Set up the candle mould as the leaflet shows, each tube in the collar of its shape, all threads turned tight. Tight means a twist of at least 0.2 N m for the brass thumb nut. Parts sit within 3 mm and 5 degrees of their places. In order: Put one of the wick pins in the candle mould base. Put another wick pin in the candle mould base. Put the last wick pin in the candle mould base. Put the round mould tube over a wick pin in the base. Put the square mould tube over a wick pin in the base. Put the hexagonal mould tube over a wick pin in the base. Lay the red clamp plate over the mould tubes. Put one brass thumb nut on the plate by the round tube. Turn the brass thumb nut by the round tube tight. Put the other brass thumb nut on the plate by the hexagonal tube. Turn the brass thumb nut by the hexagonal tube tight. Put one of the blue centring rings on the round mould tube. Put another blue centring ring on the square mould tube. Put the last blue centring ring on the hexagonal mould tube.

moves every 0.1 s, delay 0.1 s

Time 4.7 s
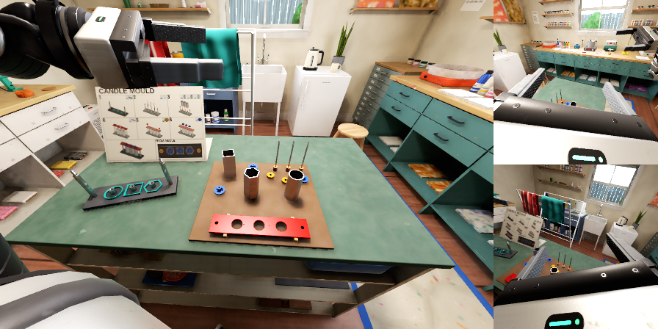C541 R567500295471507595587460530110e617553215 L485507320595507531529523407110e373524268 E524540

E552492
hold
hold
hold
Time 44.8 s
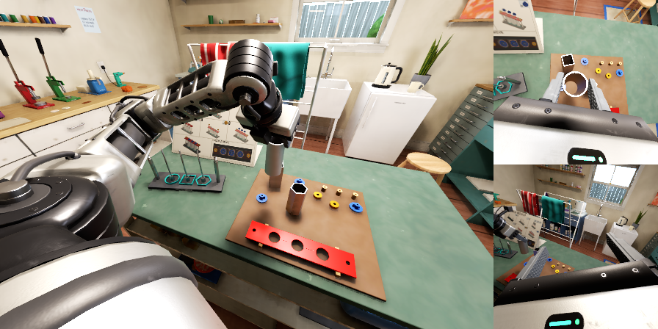C538 R584501270501507600592460502110e607554178 L513552343534577554585500447045e434538339 E541538

L448493517500489500500
L448494517500489501500
L448495517500489501500
L448496517500489500500
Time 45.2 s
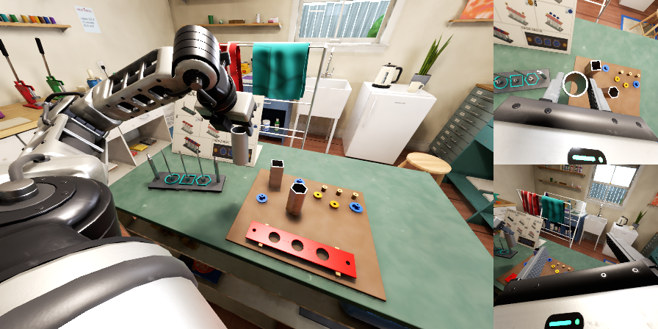C538 R584501270501507600592460502110e607554178 L490549351524577559593500462045e411534327 E541538

L448497517500489500500
L448498517500489500500
L448500516500489500500
L447500516500489500500
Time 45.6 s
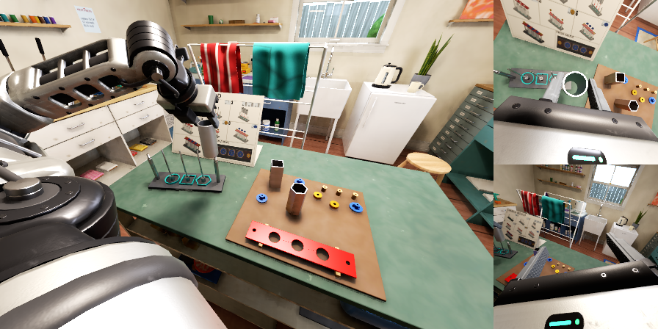C538 R584501270501507600592460502110e607554178 L468548359514578562598499478045e393526308 E541538

L447500516500489500500e485495464
L448501516501489501500
L451501516501489501500
L455501514500490500500
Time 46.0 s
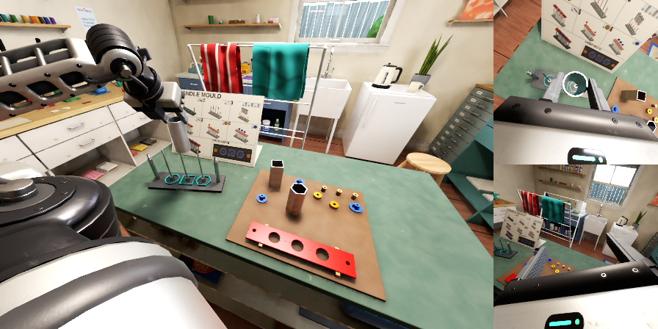C538 R584501270501507600592460502110e607555178 L444549367504577563600500495045e385523291 E541538

L462501512500492500500
L470502509500493500500
L481506505500495501500
L490509502500497501500
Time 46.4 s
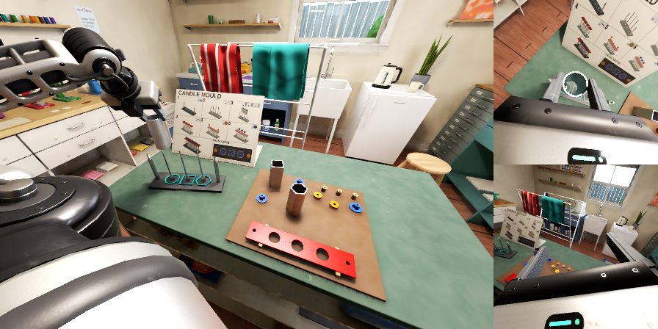C538 R584501270501507600591460502110e607555178 L429549372496577563600499507045e384521284 E541538

L497506501
hold
hold
hold
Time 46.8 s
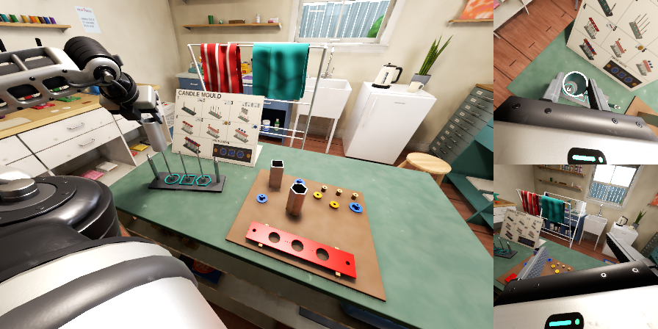C538 R584501270501507600592460502110e607555178 L425552373493577563599500511045e383521283 E541538

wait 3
L500509501
L501520501e499504499
L501529501
L501535500
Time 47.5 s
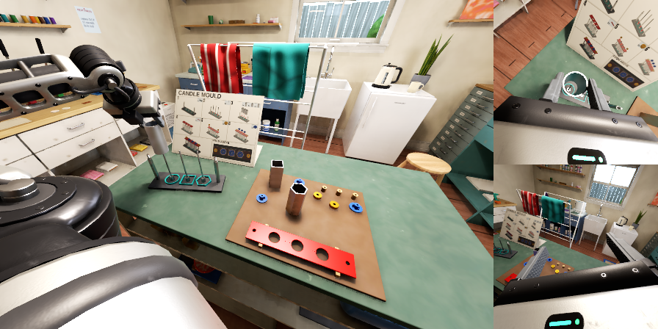C538 R584501270501507600592460502110e607554178 L425557374493577563599500511045e383522283 E541538

L500538499
L500538499
L500536500
L500534500
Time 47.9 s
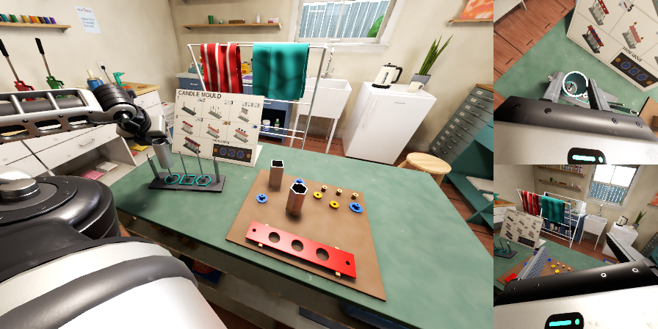C538 R584501270501507600592460502110e607554178 L425573374493577563599500511045e383522284 E541538

L500526499
L500517499
L500511500e499505501
L500508500
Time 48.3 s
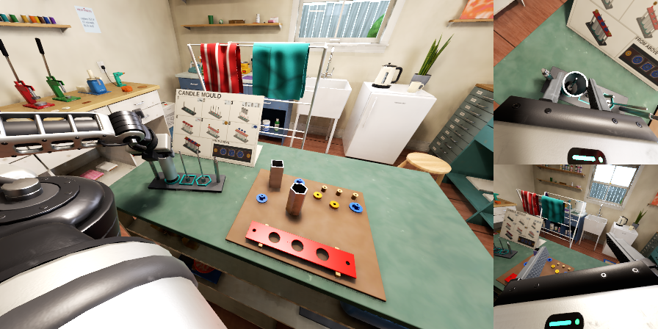C538 R584501270501507600592460502110e607554178 L425585374493577563599500511045e384523286 E541538

L500507500
L500506499
L500503500
L500501500
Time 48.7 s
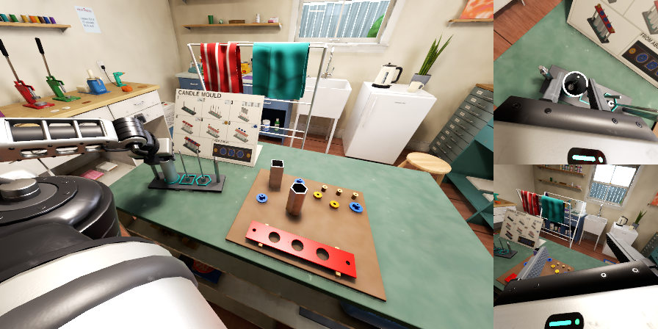C538 R584501270501507600592460502110e608554178 L425588374493577563599500511045e384524287 E541538

hold
L500500499500500499500
hold
hold
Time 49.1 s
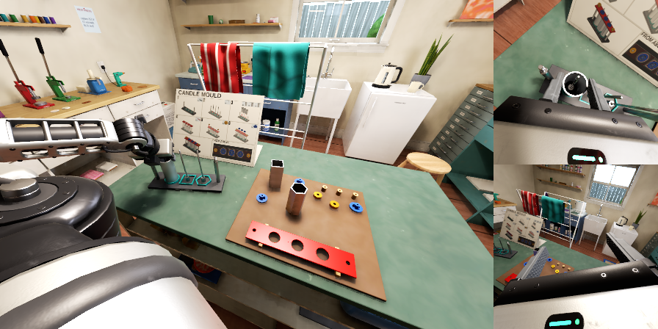C538 R584501270501507600592460502110e607554178 L425588374493577563599500511045e384524287 E541538

L501500500500500500510
L501500500500500500507
hold
hold
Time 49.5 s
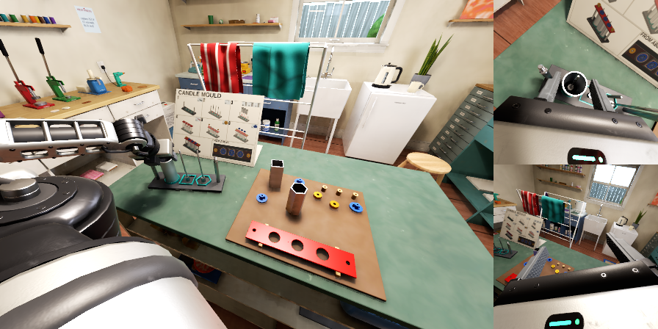C538 R584501270501507600592460502110e607554178 L425588374493577563599500511052e384524287 E541538

hold
hold
L500488500
L502475500
L510466499
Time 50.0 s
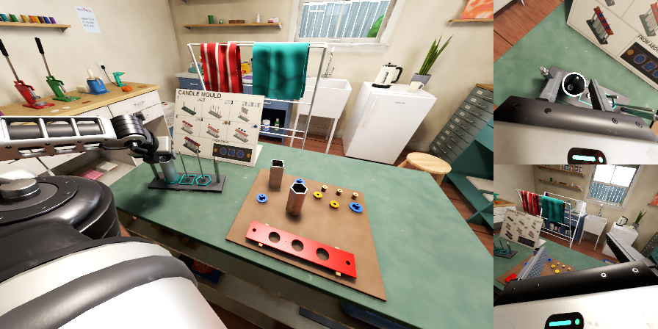C538 R584501270501507600592460502110e608554178 L425585374493577563599500511052e384524286 E541538

L519462499500501500520
L533470499500502500500
L545481499499503500500
L550489499499503500500
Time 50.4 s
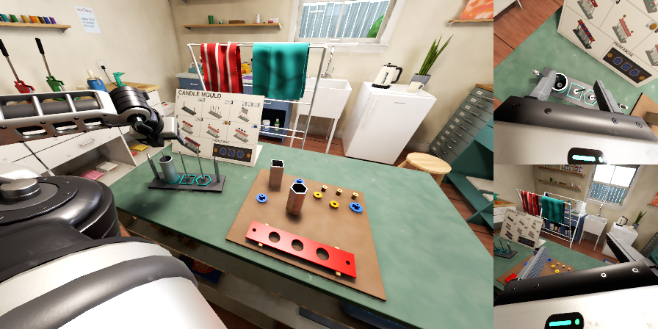C538 R584501270501507600591460502110e608554178 L436571373495577563600500509072e385523289 E541538

L551493498500503500500
L551495498500504500500
L552496498500504500500
L552498498500503500500
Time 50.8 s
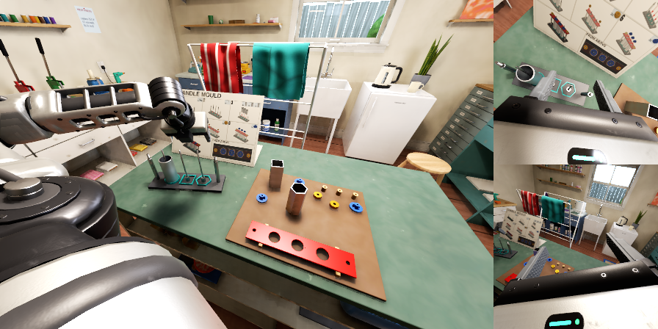C538 R584501270501507600592460502110e608554178 L459567372498578563600500503072e392527307 E541538

L551501498500503500500
L551503498500504500500
L552505498500504500500e542513536
L551508498500504500500e543512530
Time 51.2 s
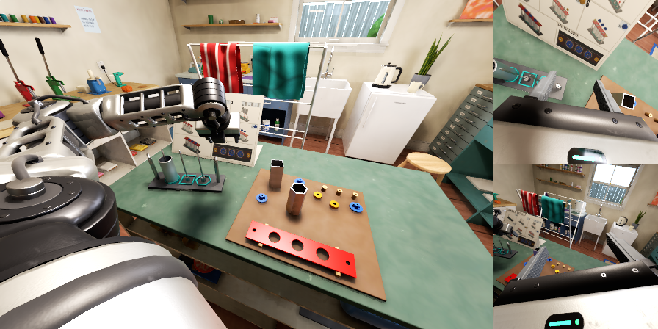C538 R584501270501507600592460502110e608554178 L482568370501578563600500498072e408535325 E541538

L551509498500504500500e545514526
L550512497500503500500e546512522
L549513498500503500500e543512517
L546512498500504500500e541512512
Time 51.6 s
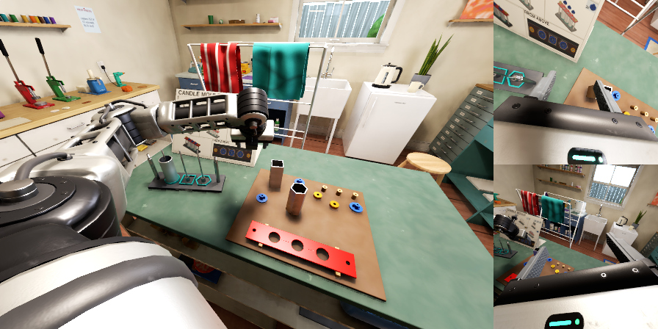C538 R584501270501507600592460502110e607554178 L505573369504578562600500493072e428540337 E541538

L541511498500503500500e537508509
L534510498500502499500
L527509499500502499500
L516511499500502500500
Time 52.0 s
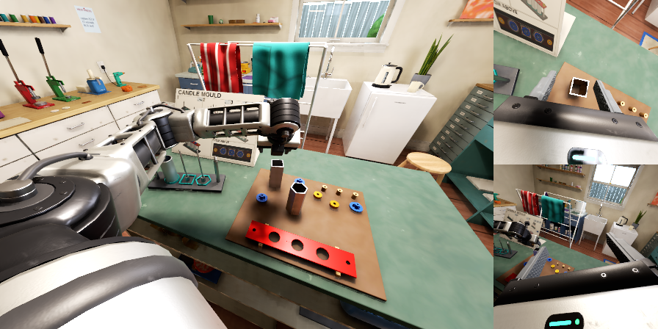C538 R584501270501507600592460502110e607554178 L521577368507578562599500489072e445544341 E541538

L507511499
L503507499
L501502500
hold
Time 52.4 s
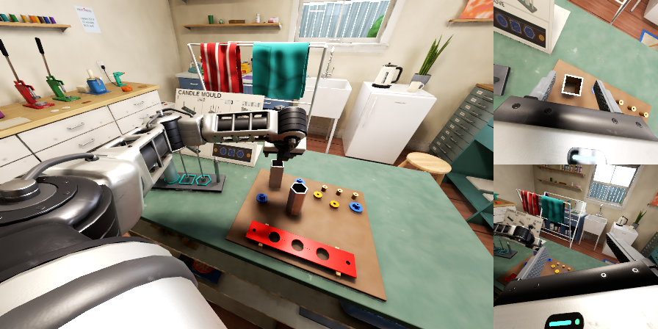C538 R584501270501507600592460502110e608554178 L525581367507578562599500488072e449546341 E541538

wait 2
L499500500500501500500
L499501500
L499508500
L499515500
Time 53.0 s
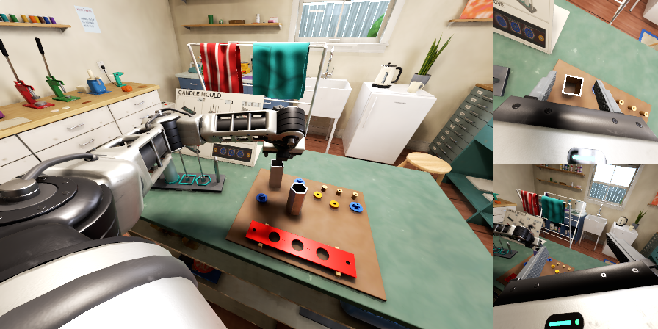C538 R584501270501507600592460502110e608554178 L525581367508578562599500487072e449546341 E541538

L499517500500500499500
L500514500
L500511500
L500509500
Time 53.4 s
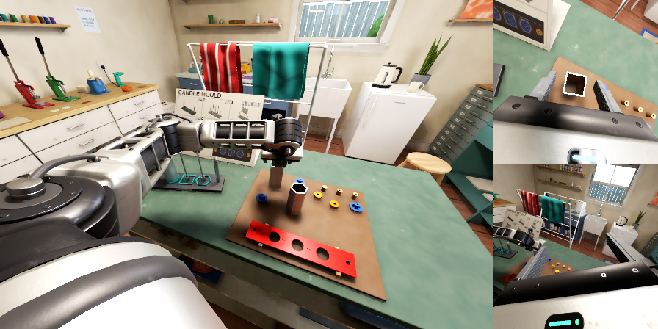C538 R584501270501507600592460502110e608554178 L524587367509578562599500487072e448548340 E541538

hold
hold
hold
L501500500500500500460
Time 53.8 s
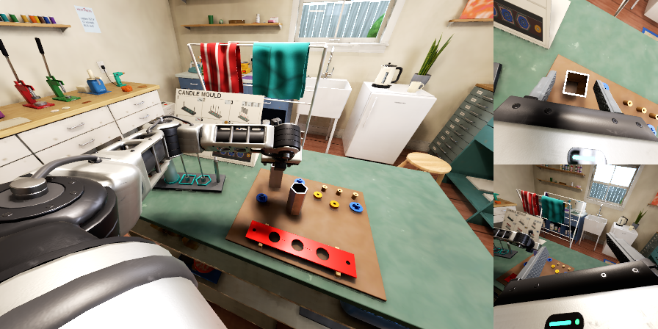C538 R584501270501507600592460502110e608554178 L524590367509578562599499487072e448549340 E541538

L501500500500500500460
L500500500500500500460
L500500500500500500460
hold
L500500500
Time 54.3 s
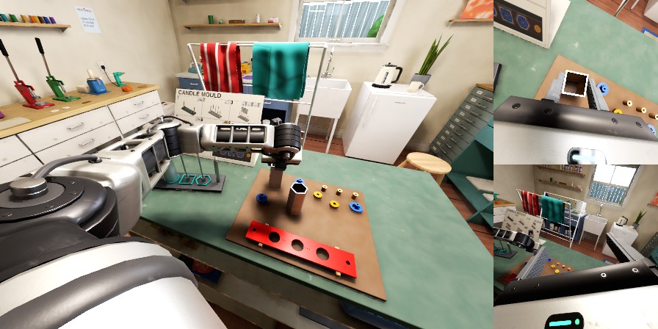C538 R584501270501507600592460502110e608554178 L524590367509578562599500487041e448549340 E541538

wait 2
L499488500
L497475500
L488465500
L478460501
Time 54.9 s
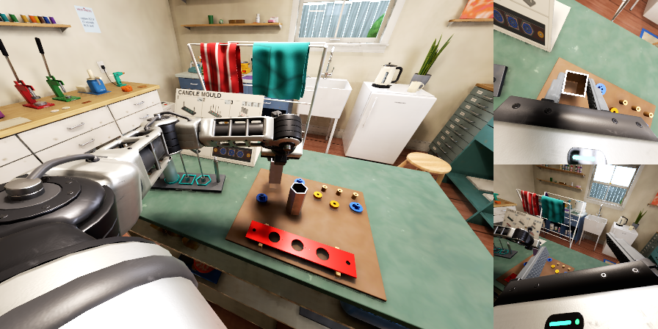C538 R584501270501507600592460502110e607554178 L523583367509578562599499487041e447547340 E541538

L467463502
L460469501500499501500
L457472501
L456472502500499500500
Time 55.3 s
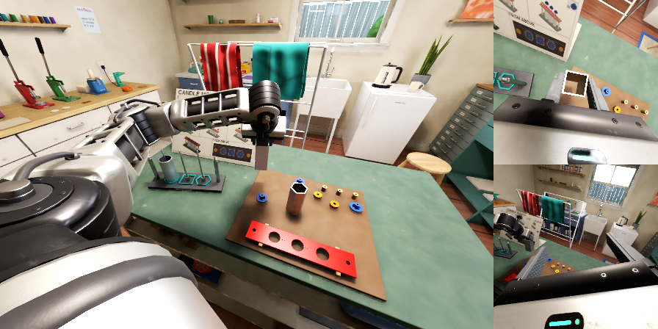C538 R584501270501507600592460502110e608554178 L510569368508578562599500487041e435541339 E541538

L455473502
L455475502500499500500
L455477502
L453480502500499501500
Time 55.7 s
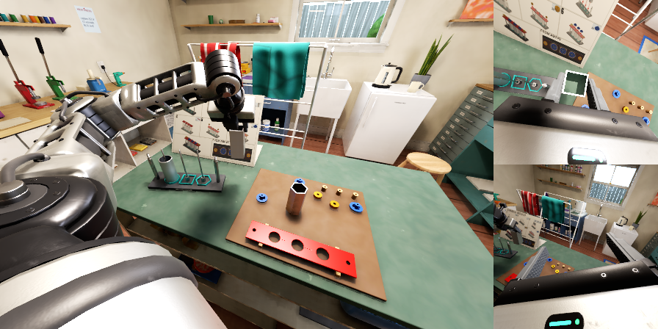C538 R584501270501507600592460502110e608554178 L488556369508578562599499488041e417535332 E541538

L451483502
L450485502
L450488501500499500500
L451490501
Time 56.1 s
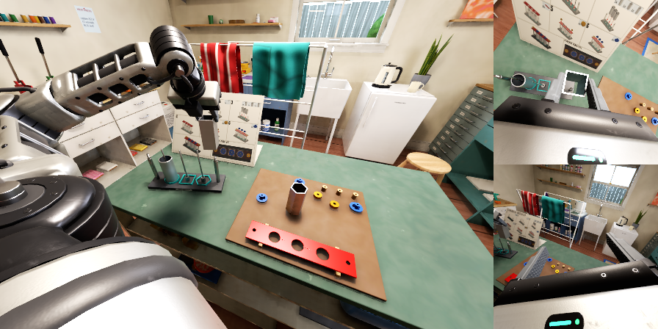C538 R584501270501507600592460502110e608554178 L469549370507578562599500489041e400531317 E541538

L453491502501499500500e476499462
L457494502
L466502501500499501500
L475509501
